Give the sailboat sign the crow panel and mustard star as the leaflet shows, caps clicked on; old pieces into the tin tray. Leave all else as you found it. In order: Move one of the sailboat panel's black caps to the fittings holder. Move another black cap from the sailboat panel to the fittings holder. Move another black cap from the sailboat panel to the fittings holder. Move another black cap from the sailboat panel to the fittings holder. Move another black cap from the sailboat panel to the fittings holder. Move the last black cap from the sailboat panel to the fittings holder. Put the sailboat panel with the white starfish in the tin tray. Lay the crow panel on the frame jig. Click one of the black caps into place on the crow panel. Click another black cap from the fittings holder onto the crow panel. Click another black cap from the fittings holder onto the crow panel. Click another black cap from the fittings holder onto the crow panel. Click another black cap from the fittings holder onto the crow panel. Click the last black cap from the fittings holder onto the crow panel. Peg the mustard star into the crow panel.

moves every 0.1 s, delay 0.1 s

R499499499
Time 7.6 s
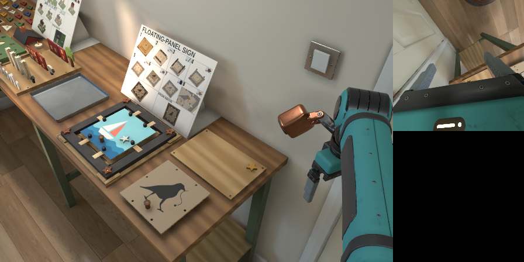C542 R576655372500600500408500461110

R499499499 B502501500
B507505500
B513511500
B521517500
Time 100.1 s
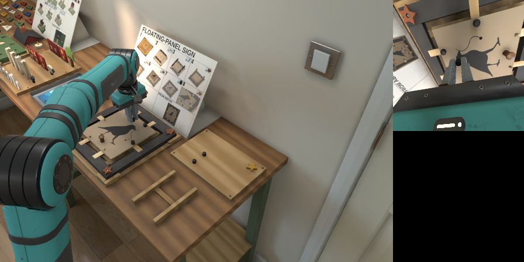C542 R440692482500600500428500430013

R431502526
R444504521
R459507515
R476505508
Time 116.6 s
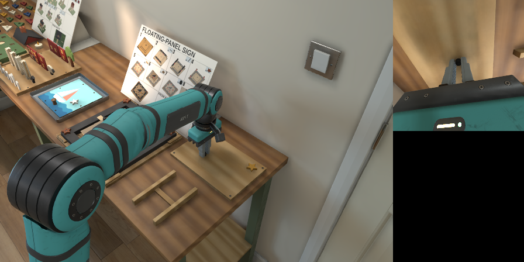C542 R506706452500600500428500430013

R494471498
R479467499
R462465499
R444471500
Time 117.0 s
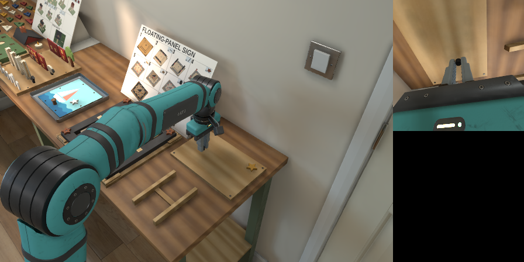C542 R504698452500600500428500430013

R431481499
R423490500
R420496500
R418498499
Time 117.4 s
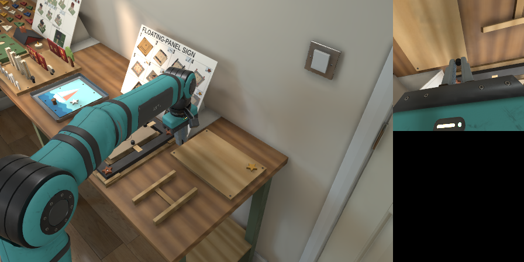C542 R484692452501600500428501430013

R418499499
R418499499
R418498500
R418499500
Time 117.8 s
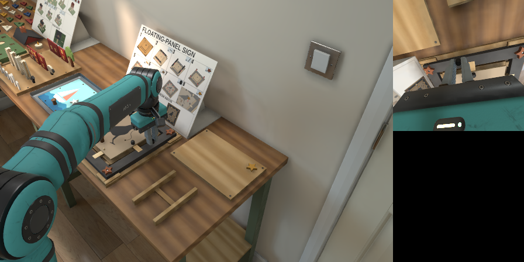C542 R459692452501600500428501430013

R418499500
R419500499
R422502499
R436504499
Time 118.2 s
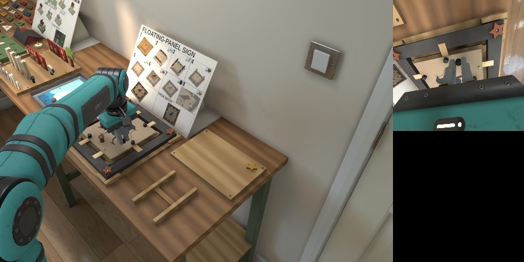C542 R435692453501600500428501430013

R452506499
R472505499
hold
R494501499
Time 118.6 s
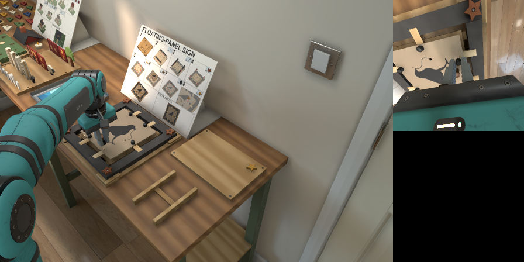C542 R421693453501600500428500430013

hold
hold
hold
R500505499
R500511498
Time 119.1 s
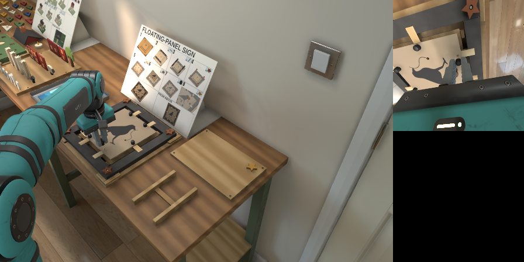C542 R420694453500600500428500430013

R501517498
R500519498
R500518498
R500515499
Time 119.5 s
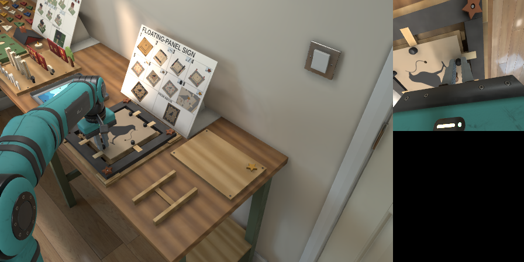C542 R420699452500600500428500430013

hold
hold
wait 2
R500502499
R500499499
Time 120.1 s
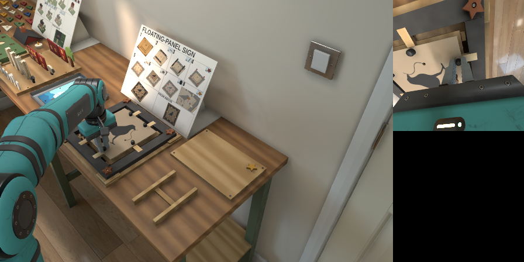C542 R420700453500600500428500430013

hold
R500498499500500500513
hold
hold
hold
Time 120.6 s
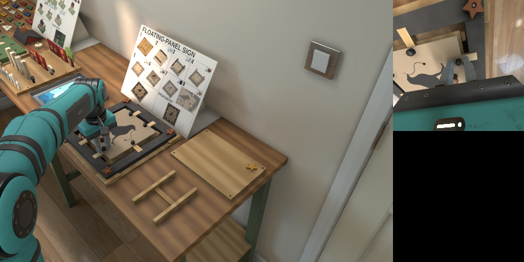C542 R420700453500600500428500430026

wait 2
R499492499
R500485499
R505479498
R513477497501500500503
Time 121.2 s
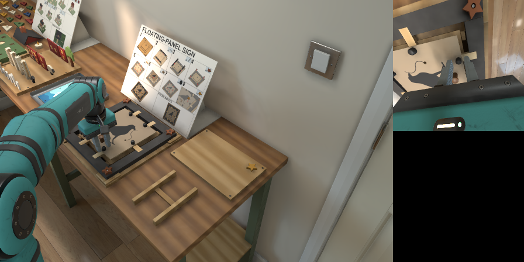C542 R420698453500600500428500430026

R530480495
R547484493500500500506
R563489491
R571493490500500500504
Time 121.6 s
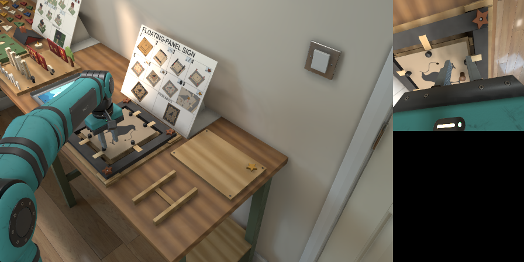C542 R429693451500600500428500430033

R575496489
R576498489500500499505
R576498489
R576499489500500499504
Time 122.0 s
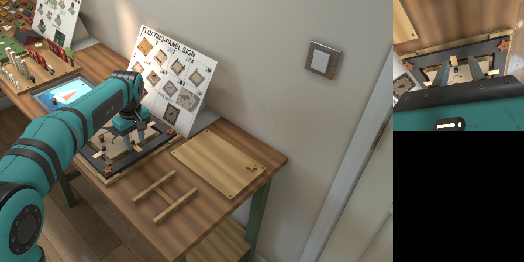C542 R451692449499600500428500430042

R576498490
R577499489
R577499490
R577499489
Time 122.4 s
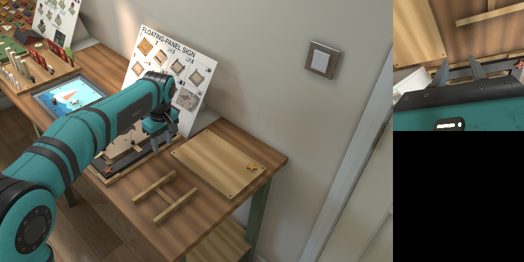C542 R474692446499600501428500430046

R577499490
R577498489
R577499489
R577499489
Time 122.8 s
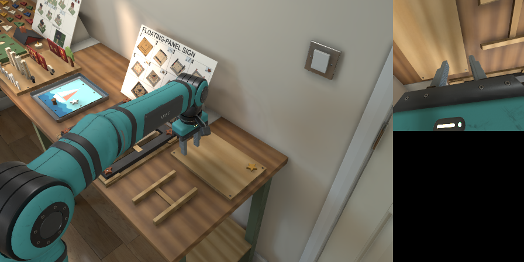C542 R497692443499600501428500430046

R577499489
R577499490
R577500490
R575503490
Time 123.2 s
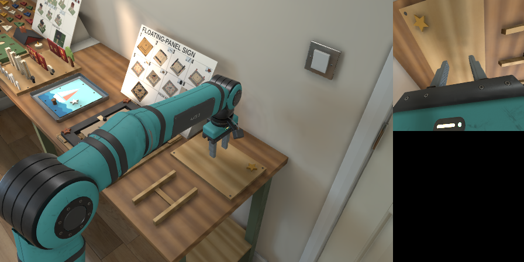C542 R520692440499600501428500430046

R570511490
R561521491
R544526493
R526526495
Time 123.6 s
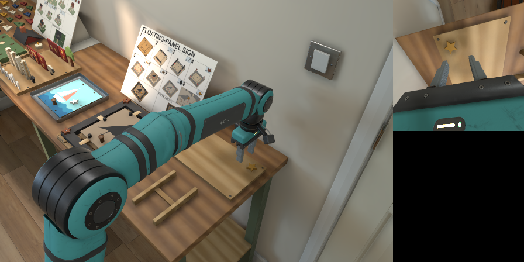C542 R542697437499600501428500430046

R512518497
hold
hold
R500500499
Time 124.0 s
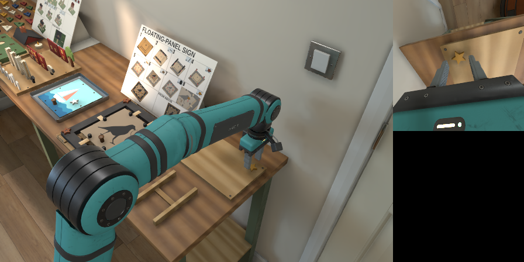C542 R545701437500600500428500430046

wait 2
R500504499
R501509499
R501513499
R501514499
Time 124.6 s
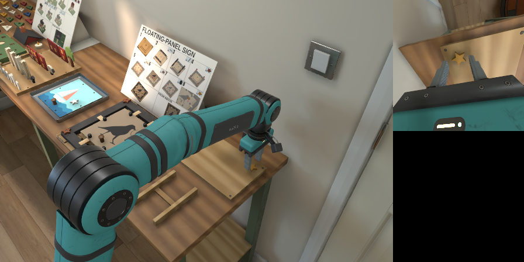C542 R545702437500600500428500430046

R500510498
hold
hold
hold
